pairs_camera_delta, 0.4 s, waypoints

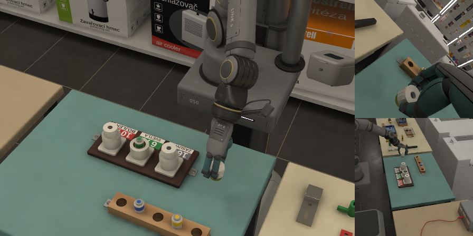R 87 110 1098, 0 72 70, -48 61 -63, 27, tips 13 19 104, 18 58 105, 3 58 105. Base. Camera 1775, 0 -72 -69

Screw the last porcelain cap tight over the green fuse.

position x=-25 y=-33 z=-11 rotation rx=+0.2 ry=-20.5 rz=-19.8 grip=-15 thumb thumb_x=+1 thumb_y=+21 thumb_z=-5 index index_x=+0 index_y=-14 index_z=-4 middle middle_x=+1 middle_y=-7 middle_z=-2 | base forward=+0 left=+0 turn_left=+0.0
